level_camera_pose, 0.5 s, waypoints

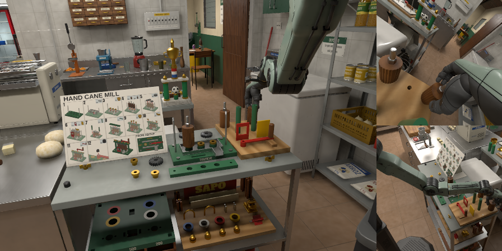R 307 430 1216, 0 100 -1, -15 1 99, 57, tips 20 18 149, 31 94 150, 8 94 150, -13 48 79. Camera 515, -2 39 92, 100 5 0
R577607554500600499485501599057t500500500i500500500m500500500r500500500

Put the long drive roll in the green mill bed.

R577607554500600499485501599030t500508500i500490500m500489500r500501499
